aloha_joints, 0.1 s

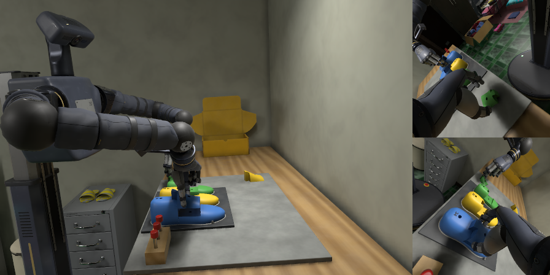R joints 87 59 -101 103 119 -56 -65, 464 -194 87, 2 1 -100, -9 100 1, 48, tips 15 15 125, 24 78 125, 6 77 125, -10 43 56, -22 41 51. L joints 65 58 -79 119 102 -62 -53, 373 140 71, 0 0 -100, 25 97 0, 57, tips 15 -11 125, 24 -83 126, 6 -83 126, -10 -40 66, -22 -39 59. Torso joints 665. Camera 608 -1006 402, -8 98 -17, 100 7 -6
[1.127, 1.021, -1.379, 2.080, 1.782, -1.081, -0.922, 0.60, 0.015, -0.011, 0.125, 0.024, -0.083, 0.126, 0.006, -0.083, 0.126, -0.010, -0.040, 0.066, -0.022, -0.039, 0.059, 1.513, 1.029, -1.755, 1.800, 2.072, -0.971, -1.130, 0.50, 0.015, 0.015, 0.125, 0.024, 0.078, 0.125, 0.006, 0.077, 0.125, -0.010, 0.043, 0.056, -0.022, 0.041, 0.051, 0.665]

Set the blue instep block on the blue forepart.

[1.127, 1.021, -1.379, 2.081, 1.782, -1.080, -0.922, 0.60, 0.015, -0.011, 0.125, 0.024, -0.083, 0.126, 0.006, -0.083, 0.126, -0.010, -0.040, 0.066, -0.021, -0.039, 0.059, 1.501, 1.027, -1.757, 1.800, 2.066, -0.962, -1.134, 0.35, 0.018, 0.052, 0.114, 0.022, 0.058, 0.121, 0.005, 0.059, 0.120, -0.010, 0.043, 0.056, -0.021, 0.041, 0.051, 0.665]
